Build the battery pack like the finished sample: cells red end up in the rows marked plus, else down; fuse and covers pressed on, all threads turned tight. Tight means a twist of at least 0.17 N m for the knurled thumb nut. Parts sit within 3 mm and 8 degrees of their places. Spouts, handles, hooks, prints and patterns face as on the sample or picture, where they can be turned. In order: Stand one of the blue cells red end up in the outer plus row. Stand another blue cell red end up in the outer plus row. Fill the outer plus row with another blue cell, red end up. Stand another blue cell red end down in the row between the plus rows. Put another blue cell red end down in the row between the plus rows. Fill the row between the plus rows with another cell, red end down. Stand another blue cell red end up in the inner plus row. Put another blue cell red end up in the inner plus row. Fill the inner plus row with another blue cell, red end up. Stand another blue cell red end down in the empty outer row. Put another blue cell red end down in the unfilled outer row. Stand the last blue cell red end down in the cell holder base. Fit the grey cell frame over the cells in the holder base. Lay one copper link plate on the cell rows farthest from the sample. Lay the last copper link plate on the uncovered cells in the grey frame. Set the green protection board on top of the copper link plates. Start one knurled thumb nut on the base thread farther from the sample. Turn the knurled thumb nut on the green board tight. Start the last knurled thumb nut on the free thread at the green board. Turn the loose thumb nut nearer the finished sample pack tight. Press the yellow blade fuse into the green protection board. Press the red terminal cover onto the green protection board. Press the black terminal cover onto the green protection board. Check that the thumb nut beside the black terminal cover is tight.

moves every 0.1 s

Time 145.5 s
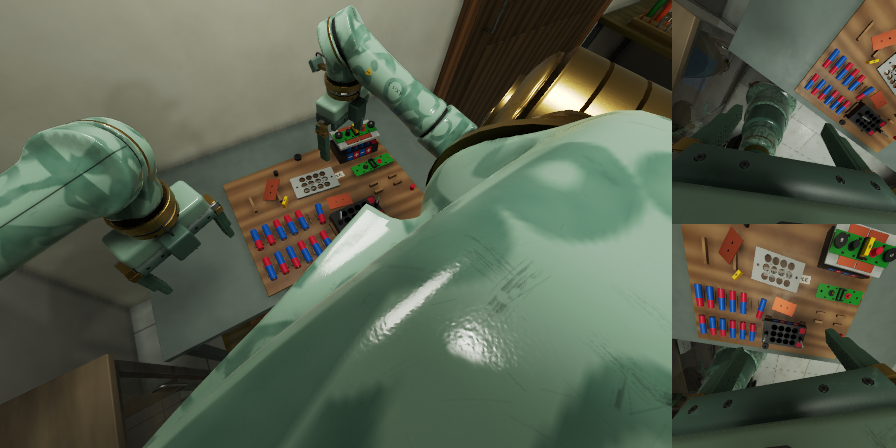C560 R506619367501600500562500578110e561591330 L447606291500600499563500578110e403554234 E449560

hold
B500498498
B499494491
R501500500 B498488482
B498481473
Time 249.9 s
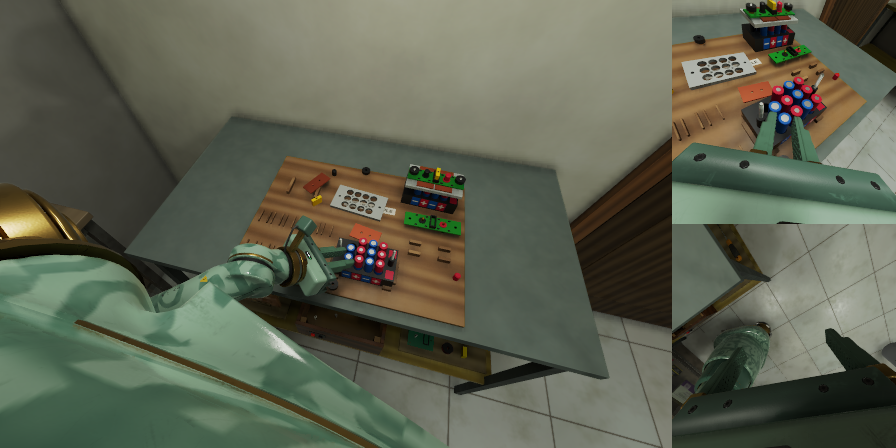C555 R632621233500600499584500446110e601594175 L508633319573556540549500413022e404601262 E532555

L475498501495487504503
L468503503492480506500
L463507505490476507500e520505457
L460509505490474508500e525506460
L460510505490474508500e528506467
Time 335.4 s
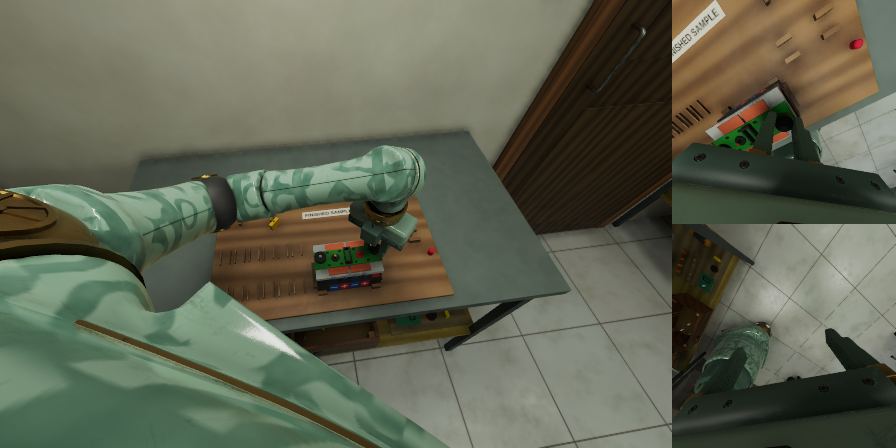C555 R632621233500600499584500446110e601594175 L521629320499600500580501439023e451590321 E532555

L500504500
hold
hold
L499501500500524500500e500506495
L499501500500548500500
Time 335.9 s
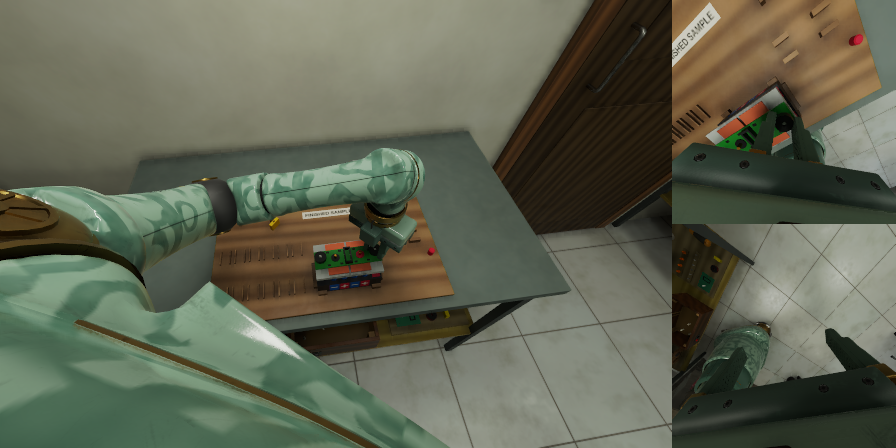C555 R632621233500600499584500446110e601594175 L521630320499600500570500429023e451591320 E532555

L499501500500556500500e501508493
L499501500500557500500
L499501500500558500500
L499501500500558500500
L499501500500558500500
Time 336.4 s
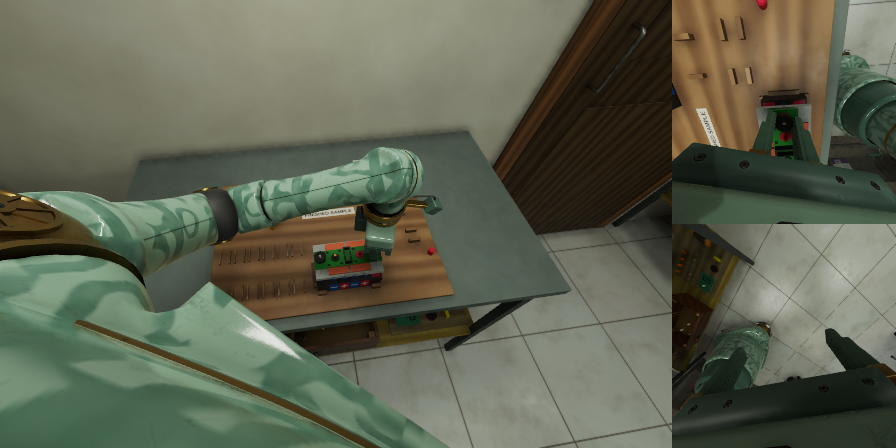C555 R632621233500600499584500446110e601594175 L521630321500600500483500401023e452594317 E532555

L499501501500557501500
L500501501500558501500e500498501
L500501501501558500500
L500501500501557500500
L500501500500557501500
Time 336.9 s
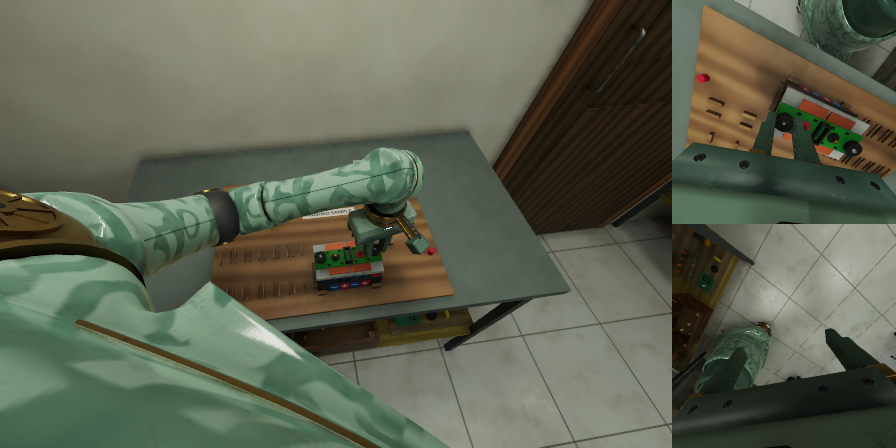C555 R633621233500600499584500446110e601594175 L522630321500600500403500478023e452594317 E532555

L500501500500558500500e500499502
L500501500500558500500
L500501500500557500500
L500501500500557500500e500500499
L500501500501557500500
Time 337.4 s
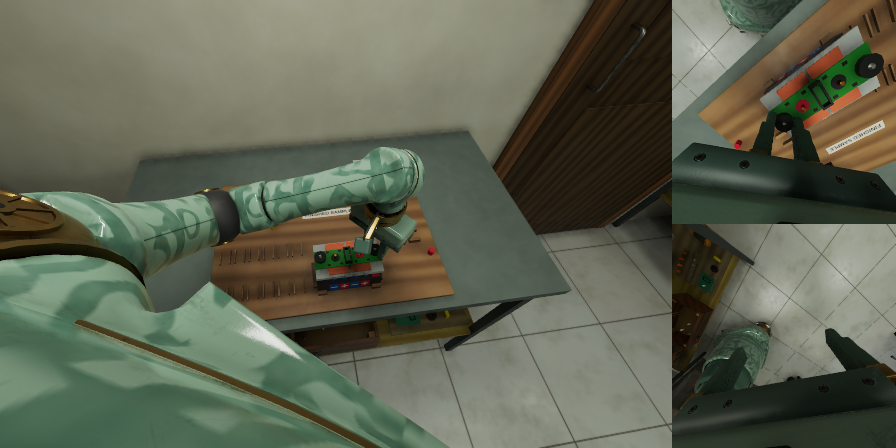C555 R632621233500600499584500446110e601594175 L522630321500600499434500575023e452594317 E532555

L500501500501557500500
L500501500500557500500e500500501
L500501499500557500500
L500501499501557500500
L500501499501553500500e502506493
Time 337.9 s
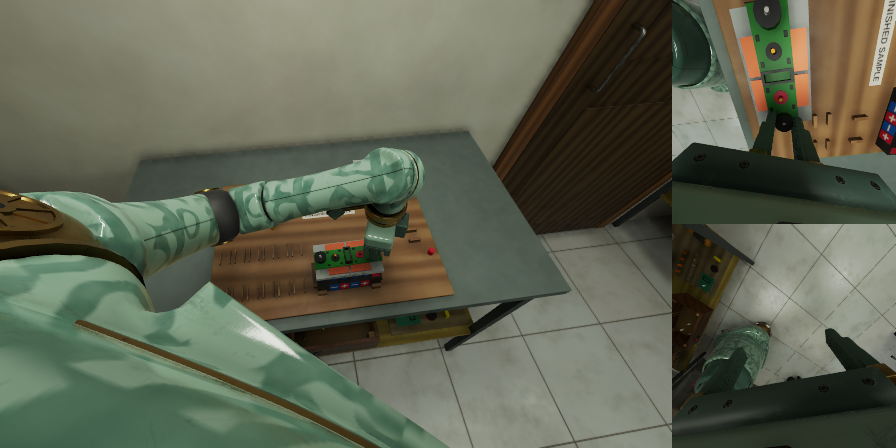C555 R632621233500600499584500446110e601594175 L522630320500600499523501597023e452594317 E532555

L500501499500534500500
L500501500500513500510
L500501500500502500505
hold
hold
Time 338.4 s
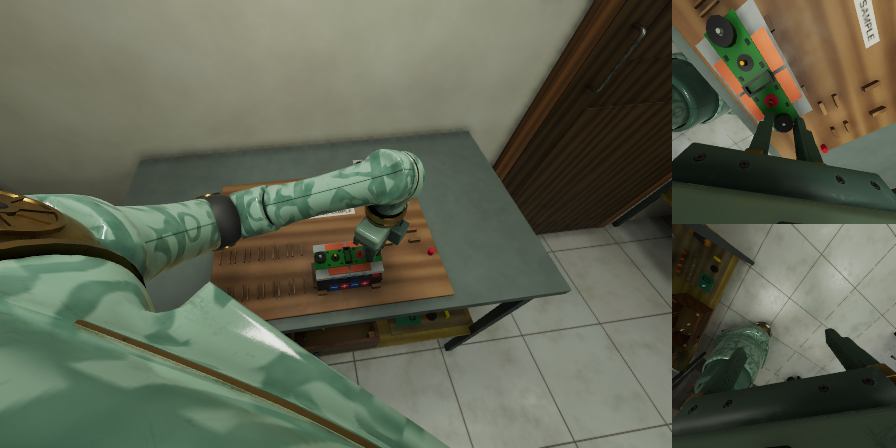C555 R632621233500600499584500446110e601594175 L522631320500600500560500580028e453595316 E532555

L500499499500496500500
L500499499500476500500
L499499500500454500500e498496505
L499500501500444500500
L499500500500442500500
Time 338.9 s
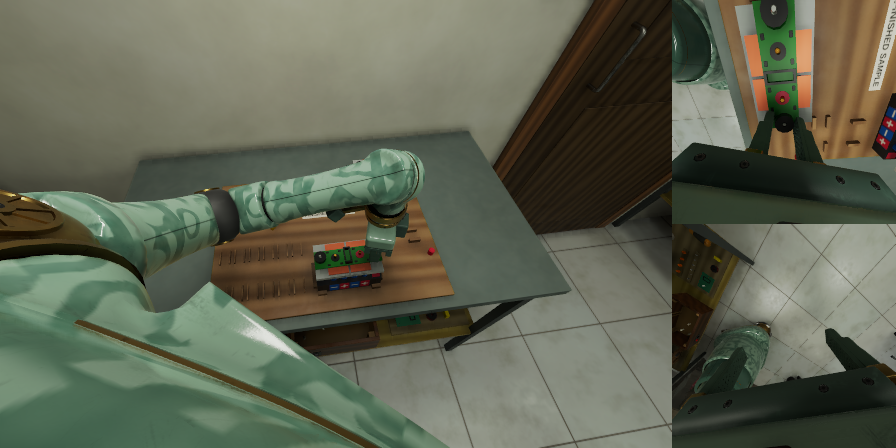C555 R632621233500600499584500446110e601594175 L522631320499600500507501600028e452593318 E532555

L500499500500442500500e498494505
L500499500500442499500
L500500500500443499500
L499500500500442500500e499495505
L499500500500442500500
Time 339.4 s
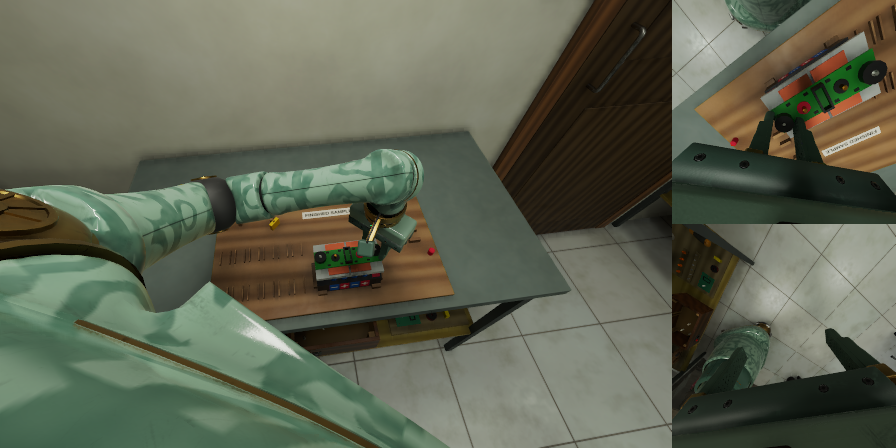C555 R632621233500600499584500446110e601594175 L522631321500600500415500553028e451590321 E532555

L500499499500442500500
L500499500500442500500e500495505
L500500500500442500500
L500500500500442500500
L500499500500442499500e499495503
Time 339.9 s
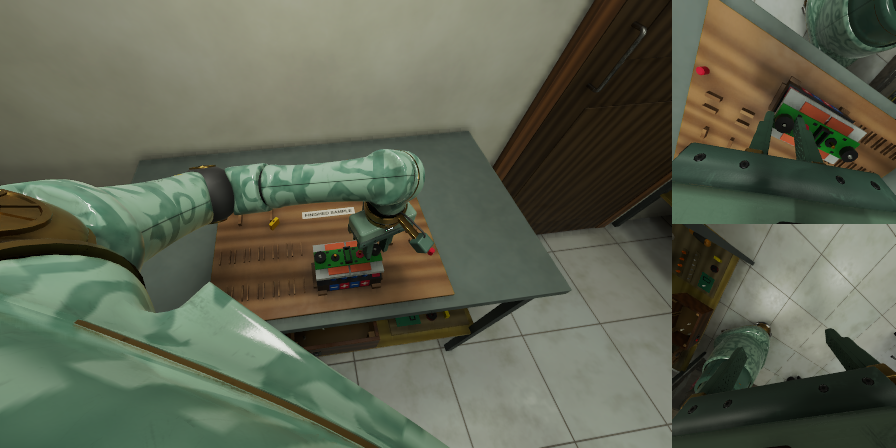C555 R632621233500600499584500446110e601594175 L522631320499600500414499449028e451586324 E532555

L499499500500443499500
L499499499500442500500
L500500500499442500500e500495504
L500500500499442499500
L500499500500442500500
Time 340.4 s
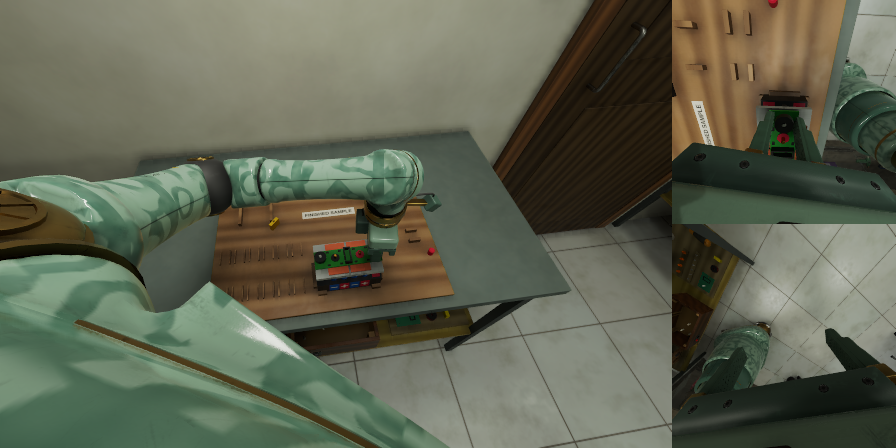C555 R632621233500600499584500446110e601594175 L521631321500600500505500400028e450584326 E532555

L500499499500442500500e501496503
L500500499500442500500
L500500500500442499500
L500499500500442499500e499496503
L499499500499442500500
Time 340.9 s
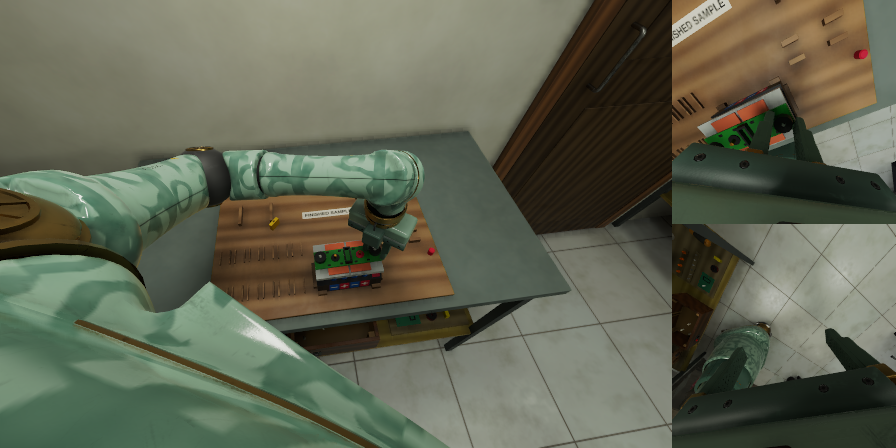C555 R632621233500600499584500446110e601594175 L522631321500600500591500458028e450581327 E532555

L500500500499442500500
L500500500500446500500e500496502
L499500499500467500500
L500499499500488499500
hold
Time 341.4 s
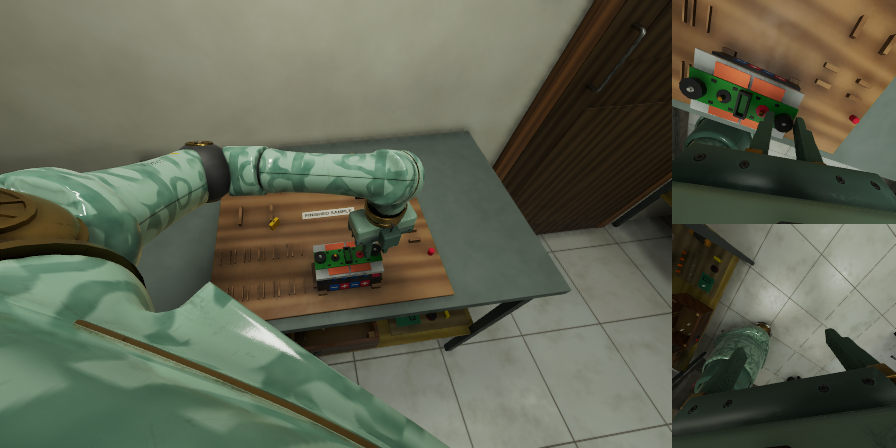C555 R632621233500600499584500446110e601594175 L522631321500600500595500530028e450580329 E532555

L500500500
L499500500500501500472
hold
hold
hold
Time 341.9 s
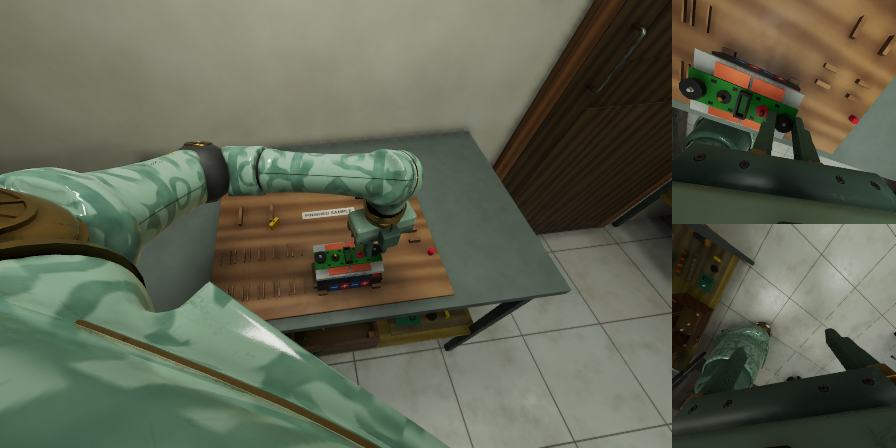C555 R632621233500600499584500446110e601594175 L521631321500600500595500530023e450580328 E532555

L500499499500504500500
L500499499500524500500
L500500499500545501500
L500500499500555501500e501506496
L500500500500557500500
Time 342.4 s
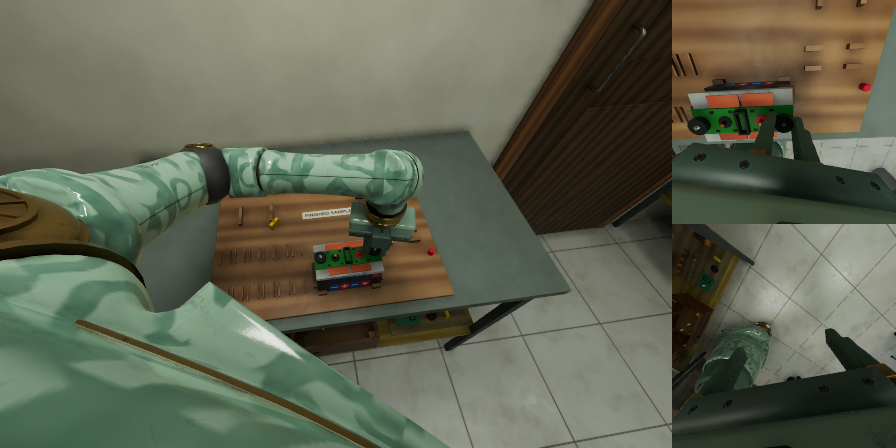C555 R632621233500600499584500446110e601594175 L522631321500600499597500475023e450581328 E532555

L500500500500558500500
L500500500501558500500e501506497
L500500500501557500500
L500500500501558500500
L500500500501558500500e501506495
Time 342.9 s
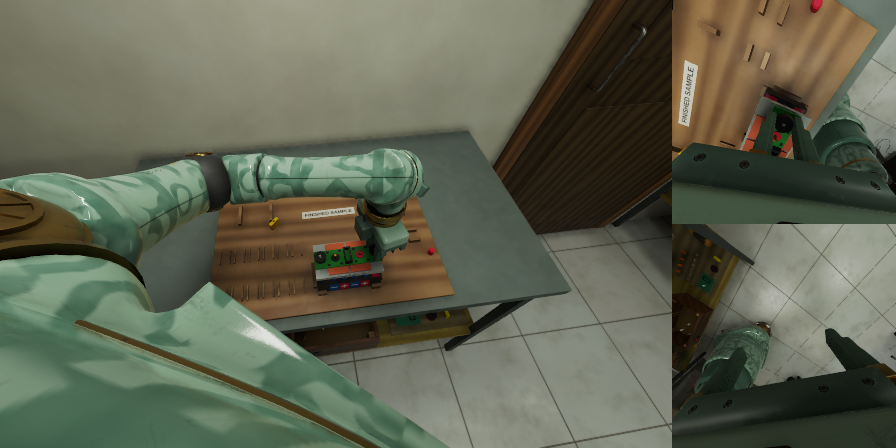C555 R632621233500600499584500446110e601594175 L521631320500600499523499403023e450583326 E532555

L500500500501558501500
L500500500501557500500e502506495
L500500500501557500500
L500500500501557500500e501506495
L500500500500558500500
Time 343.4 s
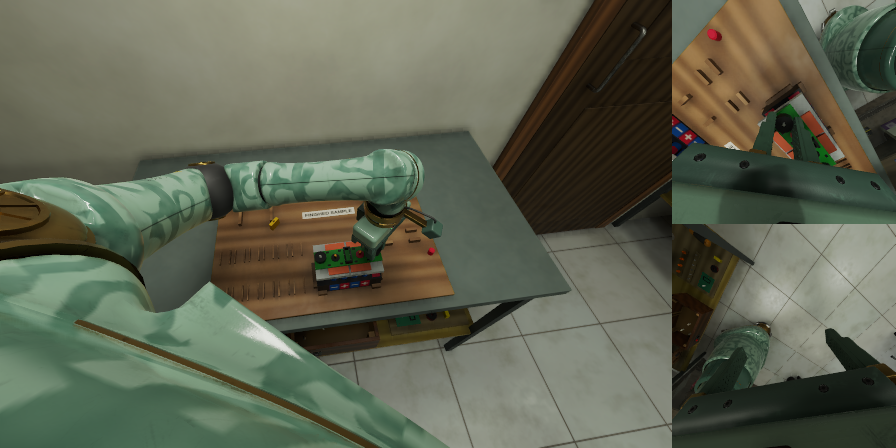C555 R632621233500600499584500446110e601594175 L521631320499600499425499434023e451586324 E532555

L500500500500557500500e501506495
L500500500501557500500
L500500500500558500500
L500500500500558500500e501507494
L500500500500557500500
